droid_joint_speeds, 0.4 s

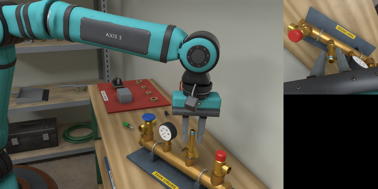R joints 23 17 82 0 81 -102, 768 -305 148, 0 0 -100, -98 20 0, 26. Camera 581 -829 494, 10 92 -39, 99 -11 0

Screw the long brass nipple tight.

[0.00, 0.00, 0.00, 0.00, 0.00, -0.01, 1.00]
